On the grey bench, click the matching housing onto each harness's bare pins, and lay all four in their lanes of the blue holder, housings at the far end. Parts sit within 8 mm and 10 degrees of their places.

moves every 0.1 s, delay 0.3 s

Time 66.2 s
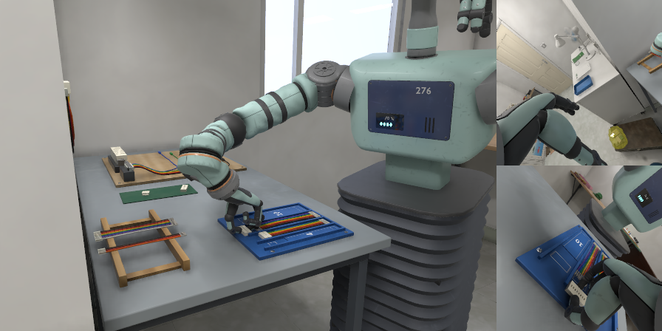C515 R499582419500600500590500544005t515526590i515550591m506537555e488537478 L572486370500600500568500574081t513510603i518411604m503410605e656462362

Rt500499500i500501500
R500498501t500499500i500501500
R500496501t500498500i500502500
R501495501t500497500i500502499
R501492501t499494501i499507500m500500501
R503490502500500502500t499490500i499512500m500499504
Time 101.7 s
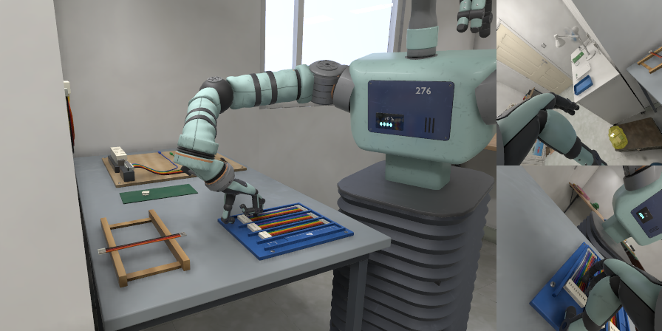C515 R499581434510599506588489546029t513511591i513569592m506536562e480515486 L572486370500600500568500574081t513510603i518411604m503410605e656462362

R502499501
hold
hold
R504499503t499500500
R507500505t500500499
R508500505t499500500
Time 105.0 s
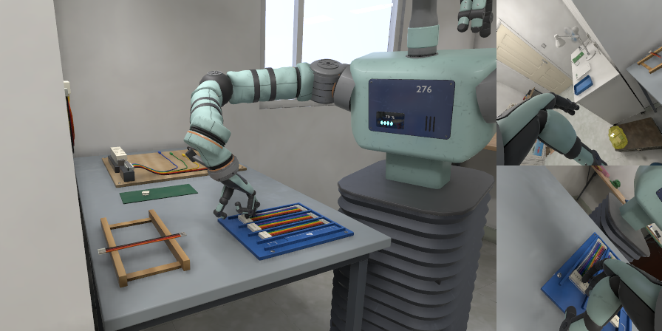C515 R492579430484598492587518545028t513511590i513568591m506536562e479511490 L572486370500600500568500574081t513510603i518411604m503410605e656462362

R504489503502500496500
R508488505504500492500
R511490506505500490500
R512493507505500491500
R509496505503500494500
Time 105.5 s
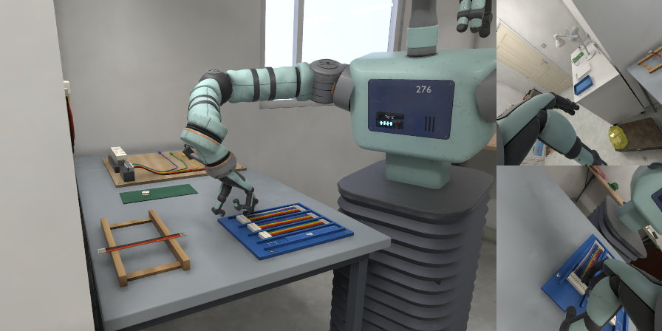C515 R493576430489599494588513546028t513511590i513567592m506536562e479510489 L572486370500600500568500574081t513510603i518411604m503410605e656462362

hold
hold
hold
hold
hold
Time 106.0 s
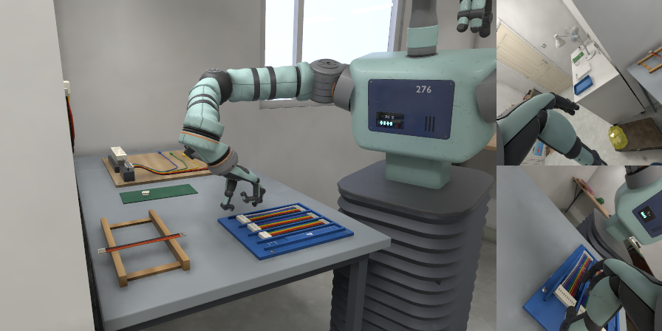C515 R497574433500600500589500546028t513511590i513567592m506536562e479510489 L572486370500600500568500574081t513510603i518411604m503410605e656462362

R500499501
hold
R501499501
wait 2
R495490497500510500500t500502500i500497500
R487481491500521500500t501508500i501492500
R474480482500530500500t500506500i500498499
R462483474500536500500t501508499i501493498m500500498
R456488469500539501500t500501500i500496500m499500500e502508491
R456492468499539501500e502519487
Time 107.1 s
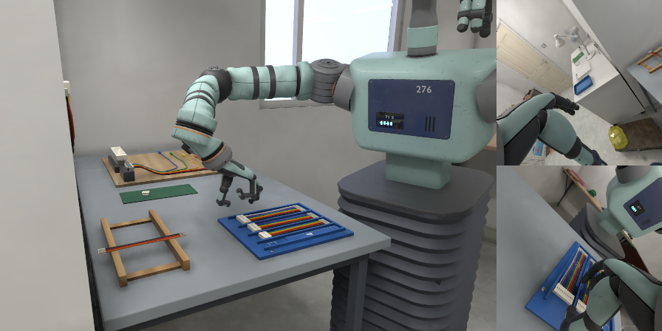C515 R493569429500600500597500526022t513515591i513563592m506536562e478507490 L572486370500600500568500574081t513510603i518411604m503410605e656462362

R455496468499539501500t500500501i500498501m500500501e505524484
R455499468499540501500t501503500i500498500e508524479
R456504469499540501500e510519474
R459509471499539501500t501507497i502492497m500500499e511511471
R469513478500533501500t500501500i500499500m500500501e509507479
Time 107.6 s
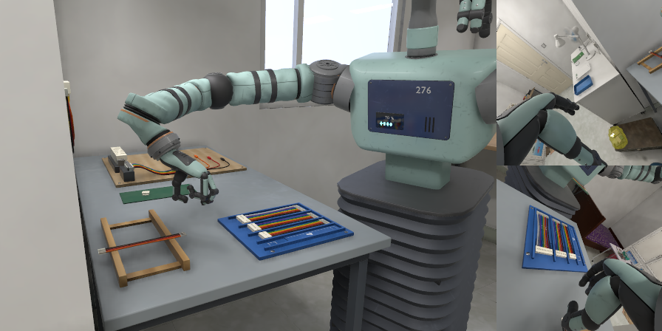C515 R470565414500600501592500461016t513518591i514558592m505536562e480513485 L572487370500600500568500574081t513510603i518411604m503410605e656462362

R481514486500525502500t500502499i500498499m500501500e505507490
R492509494499514502500t500498501i499504501m500500501e501505498
R498502499
hold
R502499501i500501501
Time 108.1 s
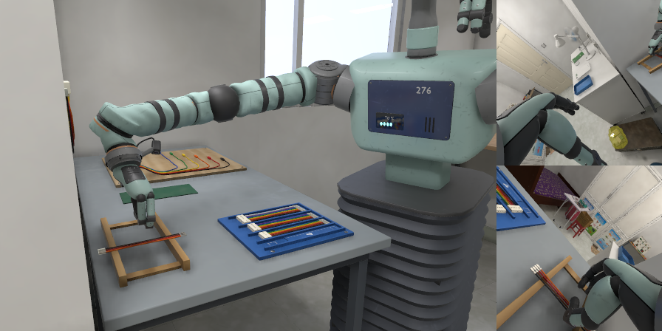C515 R451571400501600501547500412010t514523590i515554590m505537562e484520475 L572487370500600500568500574081t513510603i518411604m503410605e656462362

R502500501
R503508501
R504516502
R503516502
R502511501
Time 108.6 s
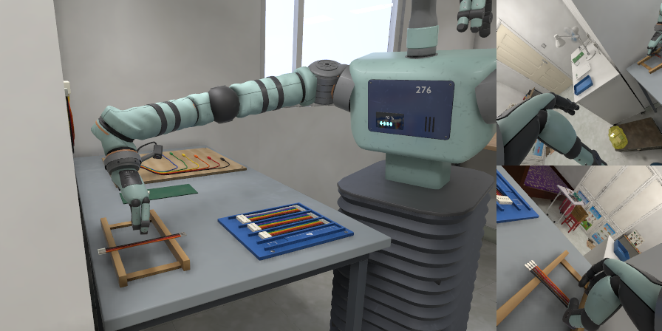C515 R450572400500600500546500411012t514522590i514557592m505536563e484521475 L572486370500600500568500574081t513510603i518411604m503410605e656462362

hold
hold
R502498502
hold
hold
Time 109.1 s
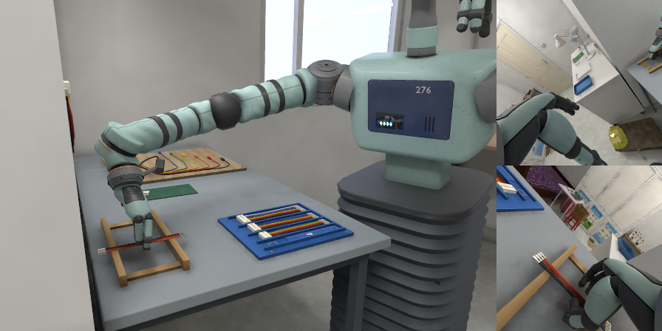C515 R451579400500600500546500411012t514522590i514557592m505536563e485524474 L572487370500600500568500574081t513510603i518411604m503410605e656462362

R501498501
hold
Rt500505500i500495500
hold
Ri500495500
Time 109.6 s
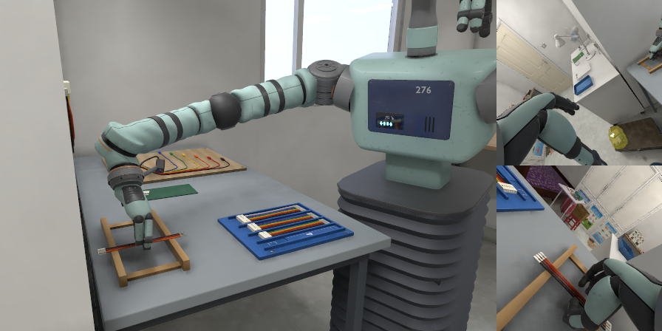C515 R451579400500600500546500411012t514522590i514557592m505536563e485524474 L572486370500600500568500574081t513510603i518411604m503410605e656462362

Ri501495500
Rt500501500i501495500
Rt500501500i501495500
Ri500499499
Rt500500499i500498498m500500499
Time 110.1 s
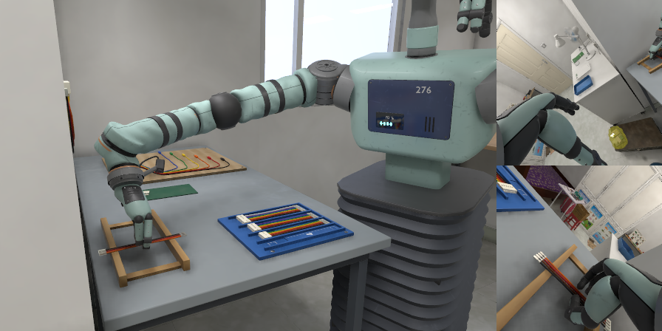C515 R451579400500600500546500411004t514527590i515551592m505536563e485524474 L572486370500600500568500574081t513510603i518411604m503410605e656462362

Rt500501499i500498498m500500497
Rt501502499i501496499
R502496502m500500497
R503492502t500503499i500497499m500500497
R506489502t500504499
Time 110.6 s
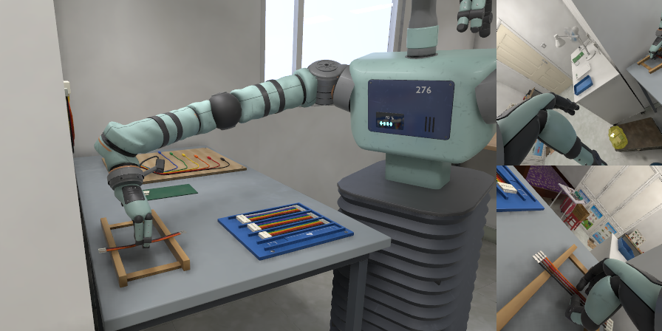C515 R451579400500600500546500411003t514526590i515548591m505536561e485524474 L572486370500600500568500574081t513510603i518411604m503410605e656462362

R511485502m500500498
R517483505501495501500m500501498
R525484506504485502500
R531486506506474503500
R533488506506466505500
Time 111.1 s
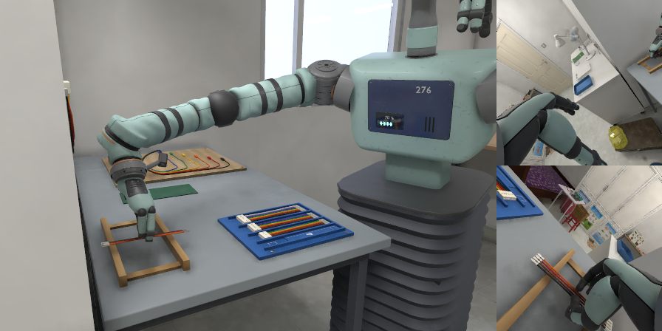C515 R454574400499600500547501412003t515527591i515548592m505537557e482521480 L572486370500600500568500574081t513510603i518411604m503410605e656462362

R534490507506461507500
R535491507505459507500e504491486
R535493508504459507500
R535494509503460506500
R535495509501460505500
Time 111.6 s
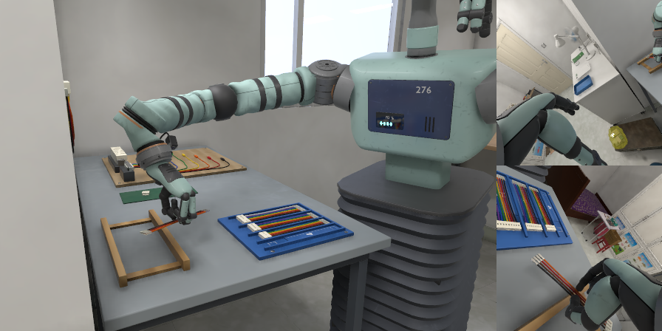C515 R470568404486599506587515452003t515527591i515548592m505537556e483517476 L572487370500600500568500574081t513510603i518411604m503410605e656462362

R534495508500459504500
R533496508500459502500
R533498509501459501500
R533499509501459499500
R533499508502460498500
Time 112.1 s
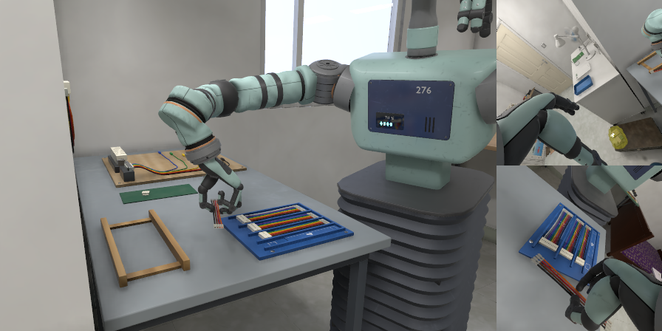C515 R489565408475597492593526525003t515527591i515548592m505537556e483516474 L572486370500600500568500574081t513510603i518411604m503410605e656462362

R533499508504460497500
R532500508505460497500
R531501507506460497500e510492479
R532502506508461498500e513481474
R532504506509461499500e517477471
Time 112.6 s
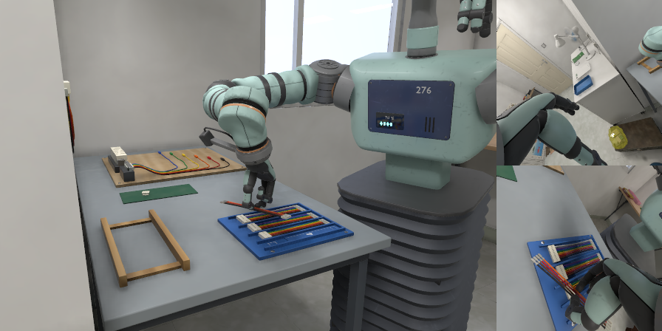C515 R507566411489598481549522585003t515527591i515548592m505537556e486516467 L572486370500600500568500574081t513510603i518411604m503410605e656462362

R531505506509461500500e521479470
R529508506509464501500e523484471
R524513506508471502500e521497476
R515512504505481502500e514506485
R506505502e506505494
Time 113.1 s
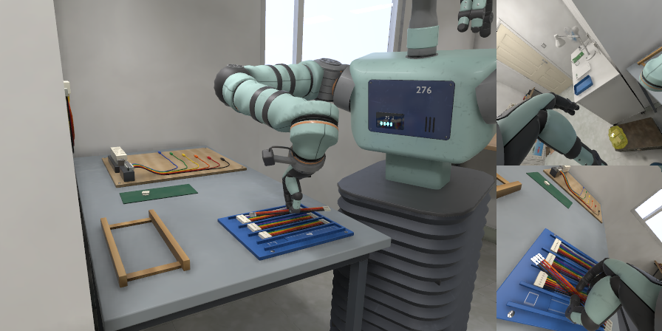C515 R525569415501600494476506597003t515527591i515548592m505537556e496505452 L572486370500600500568500574081t513510603i518411604m503410605e656462362

hold
hold
hold
hold
R500506501500502499500
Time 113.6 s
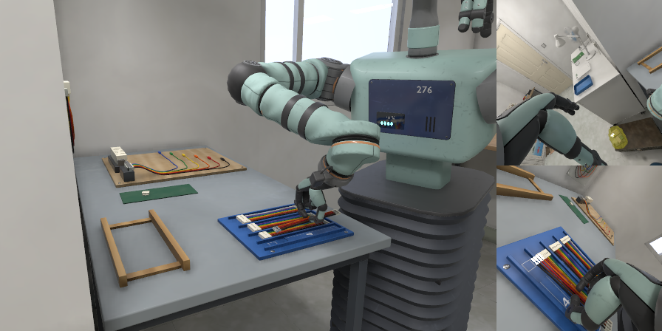C515 R530573416499600500454499589003t515527591i515548592m505537556e500506448 L572487370500600500568500574081t513510603i518411604m503410605e656462362

R499514502500503499500
R499514502499502500500
R500510501499501500500
R500505501
R500502501
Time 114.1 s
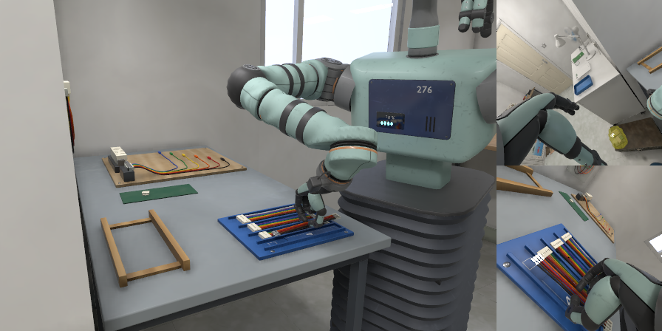C515 R530576416500600500456500590003t515527591i515548592m505537556e500509448 L573487370500600500568500574081t513510603i518411604m503410605e656462362

hold
hold
Rt500503498i500498500
Rt500501499i500499500
R500498502t500499500i500501500
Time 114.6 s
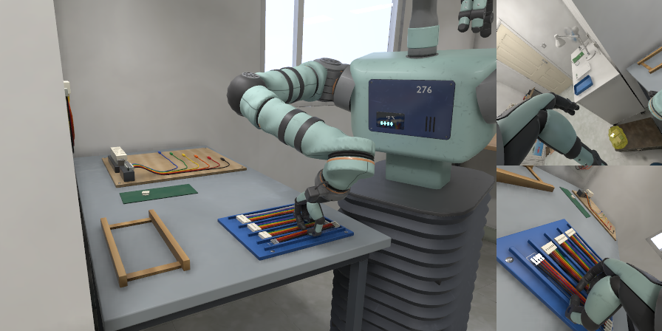C515 R530580416500600500457500590003t515527591i515548592m505537556e500512449 L572487370500600500568500574081t513510603i518411604m503410605e656462362

R500497502t500498500
R500496501t500497500i500503499
R500495501t500495500i499507500m500500502
R500493501t500498500m500499504
R500490502m500500504
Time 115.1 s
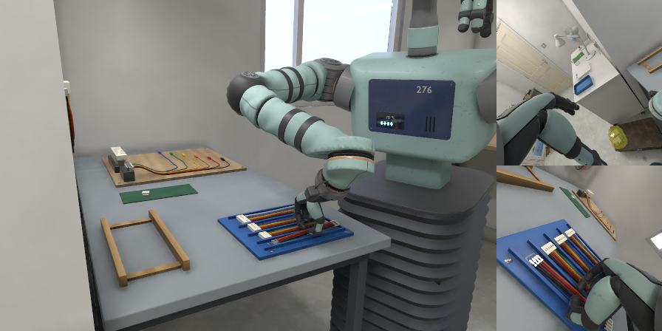C515 R530579416500600500457500590005t514525590i515549592m505537556e500512449 L572487370500600500568500574081t513510603i518411604m503410605e656462362

R495485505m500500504
R489483508500502500500m500500503
R483484512500510500500
R477487516500519500500
R474490518500529500500
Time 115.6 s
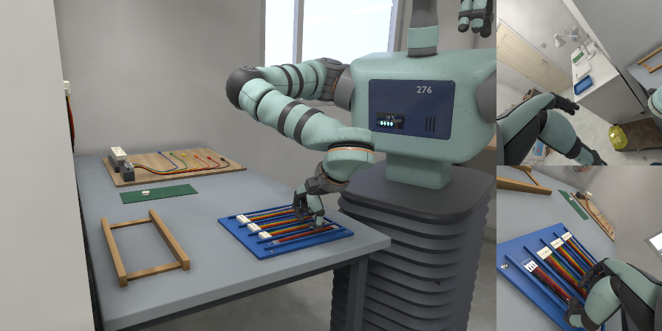C515 R528574417500600500458501591010t514523590i514555592m505537561e497506451 L573487370500600500568500574081t513510603i518411604m503410605e656462362

R474492519500538500500
R474493519500541500500
R474494518501541500500
R473495518501541500500
R473495518500540500500
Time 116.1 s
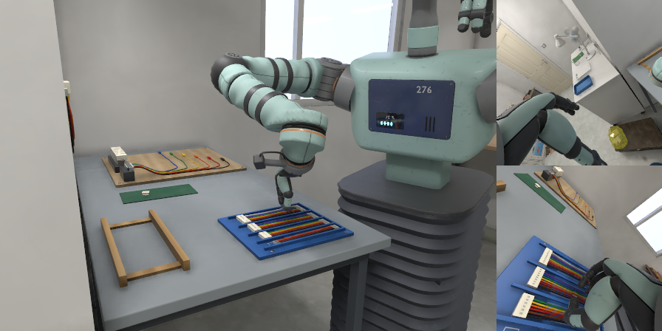C515 R515569426500600499508501600010t514523590i514555592m505537562e487501466 L572487370500600500568500574081t513510603i518411604m503410605e656462362

R474496519500540500500
R474497519500541500500
R474497518500541500500
R474497518500540500500
R474497518500540500500
